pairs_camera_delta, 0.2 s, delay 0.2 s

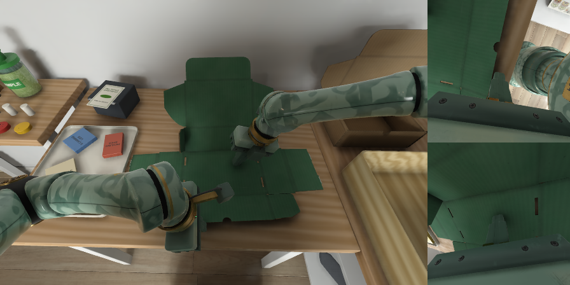R 68 53 554, -35 57 74, 94 18 31, 0. L -29 185 422, 25 55 80, 5 81 -58, 0. Base. Head 0 52. Camera 490, 0 -62 -78

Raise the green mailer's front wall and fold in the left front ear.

R: position x=+0 y=+10 z=+11 rotation rx=-1.4 ry=+0.1 rz=-0.1 | L: position x=+7 y=+15 z=+9 rotation rx=-0.2 ry=+0.0 rz=+0.2 | base forward=+0 left=+0 turn_left=+0.0 | head pan=-0.1 tilt=+0.0
